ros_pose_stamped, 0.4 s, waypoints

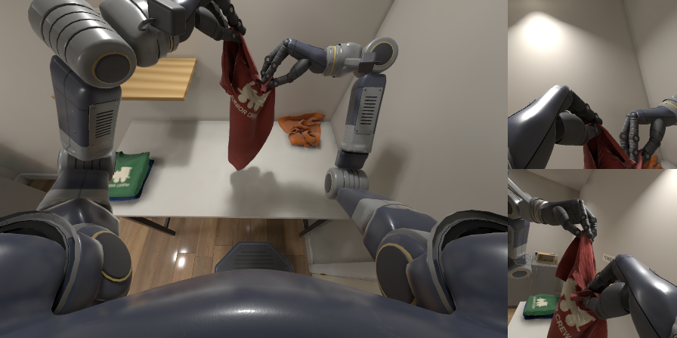R 497 -32 443, -17 77 -62, 44 62 65, 0, tips 14 37 125, 21 50 125, 4 51 126, -13 48 122, -27 49 109. L 491 33 545, 46 -61 -65, -72 16 -67, 0, tips 14 -41 125, 22 -51 126, 5 -51 126, -13 -47 121, -28 -49 109. Base. Head 0 60. Camera 101 0 695, 50 0 -87, 0 -100 0
right_pose: {position: {x: 0.4972, y: -0.0323, z: 0.4429}, orientation: {x: -0.169, y: -0.884, z: -0.401, w: 0.172}}
right_gripper: {position: 0.0000}
right_thumb: {thumb_x: 0.0136, thumb_y: 0.0372, thumb_z: 0.1246}
right_index: {index_x: 0.0207, index_y: 0.0498, index_z: 0.1255}
right_middle: {middle_x: 0.0035, middle_y: 0.0512, middle_z: 0.1265}
right_ring: {ring_x: -0.0128, ring_y: 0.0477, ring_z: 0.1221}
right_little: {little_x: -0.0272, little_y: 0.0492, little_z: 0.1093}
left_pose: {position: {x: 0.4913, y: 0.0325, z: 0.5445}, orientation: {x: -0.494, y: 0.762, z: -0.419, w: 0.033}}
left_gripper: {position: 0.0000}
left_thumb: {thumb_x: 0.0141, thumb_y: -0.0406, thumb_z: 0.1251}
left_index: {index_x: 0.0225, index_y: -0.0506, index_z: 0.1258}
left_middle: {middle_x: 0.0047, middle_y: -0.0508, middle_z: 0.1256}
left_ring: {ring_x: -0.0126, ring_y: -0.0468, ring_z: 0.1212}
left_little: {little_x: -0.0277, little_y: -0.0488, little_z: 0.1092}
base: {forward: 0.0000, left: 0.0000, turn_left: 0.000}
head: {pan: -0.001, tilt: 1.046}

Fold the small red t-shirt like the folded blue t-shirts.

right_pose: {position: {x: 0.4976, y: -0.0329, z: 0.4401}, orientation: {x: -0.169, y: -0.886, z: -0.397, w: 0.171}}
right_thumb: {thumb_x: 0.0182, thumb_y: 0.0667, thumb_z: 0.1113}
right_index: {index_x: 0.0192, index_y: 0.0326, index_z: 0.1177}
right_middle: {middle_x: 0.0048, middle_y: 0.0402, middle_z: 0.1207}
right_ring: {ring_x: -0.0126, ring_y: 0.0475, ring_z: 0.1217}
right_little: {little_x: -0.0271, little_y: 0.0492, little_z: 0.1093}
left_pose: {position: {x: 0.4909, y: 0.0339, z: 0.5469}, orientation: {x: -0.494, y: 0.761, z: -0.420, w: 0.030}}
left_thumb: {thumb_x: 0.0190, thumb_y: -0.0717, thumb_z: 0.1098}
left_index: {index_x: 0.0190, index_y: -0.0328, index_z: 0.1171}
left_middle: {middle_x: 0.0051, middle_y: -0.0425, middle_z: 0.1215}
left_ring: {ring_x: -0.0126, ring_y: -0.0471, ring_z: 0.1212}
left_little: {little_x: -0.0276, little_y: -0.0496, little_z: 0.1091}
base: {forward: -0.0001, left: 0.0002, turn_left: 0.000}
head: {pan: -0.003, tilt: 1.044}
